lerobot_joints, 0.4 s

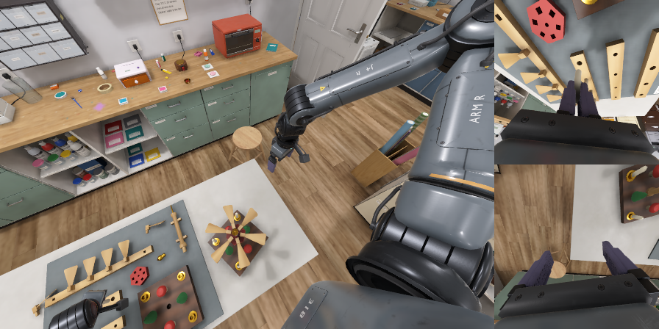R joints -31 128 9 126 -50 11 143, 371 -385 298, 0 0 -100, 0 100 0, 94. L joints -3 18 6 106 -15 -86 57, 475 410 131, 30 30 -90, -70 71 0, 12. Torso joints 586. Base. Camera 209 -47 863, 37 -35 -86, -69 -72 0
{"right_j1.pos": -30.8, "right_j2.pos": 127.8, "right_j3.pos": 9.2, "right_j4.pos": 125.6, "right_j5.pos": -49.9, "right_j6.pos": 11.4, "right_j7.pos": 143.3, "right_grip.pos": 100, "left_j1.pos": -2.9, "left_j2.pos": 17.5, "left_j3.pos": 6.1, "left_j4.pos": 106.1, "left_j5.pos": -14.7, "left_j6.pos": -85.6, "left_j7.pos": 57.2, "left_grip.pos": 12, "t1.pos": 585.9, "forward.pos": 0.0, "left.pos": 0.0, "turn_left.pos": 0.0}

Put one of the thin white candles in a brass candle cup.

{"right_j1.pos": -30.5, "right_j2.pos": 127.8, "right_j3.pos": 9.1, "right_j4.pos": 125.7, "right_j5.pos": -50.0, "right_j6.pos": 11.5, "right_j7.pos": 143.3, "right_grip.pos": 100, "left_j1.pos": -10.3, "left_j2.pos": 19.2, "left_j3.pos": -0.8, "left_j4.pos": 120.3, "left_j5.pos": -15.7, "left_j6.pos": -93.3, "left_j7.pos": 67.5, "left_grip.pos": 0, "t1.pos": 584.9, "forward.pos": -0.1, "left.pos": -0.1, "turn_left.pos": 0.0}
